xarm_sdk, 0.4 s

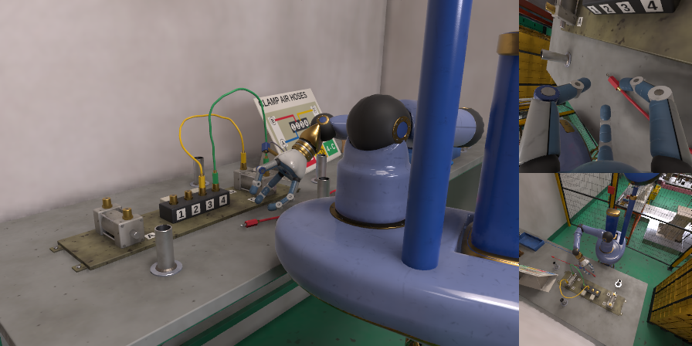R 361 -88 67, 34 70 -63, -28 -57 -77, 49, tips 0 -33 147, 28 16 147, -28 17 146. Base. Camera -154 749 428, 51 -81 -29, -85 -53 -1
arm.set_servo_cartesian([361.2, -87.6, 66.8, -129.4, 0.4, -26.2])
arm.set_gripper_position(296)
arm.move_thumb(0.0, -33.2, 146.5)
arm.move_index(27.9, 15.9, 146.7)
arm.move_middle(-28.4, 16.5, 146.4)
base.move(0.0, 0.0, 0.0)

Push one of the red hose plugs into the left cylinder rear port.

arm.set_servo_cartesian([361.2, -85.9, 60.7, -129.8, 0.3, -26.4])
arm.set_gripper_position(306)
arm.move_thumb(0.0, -33.8, 146.5)
arm.move_index(28.9, 16.5, 146.7)
arm.move_middle(-29.5, 17.3, 146.4)
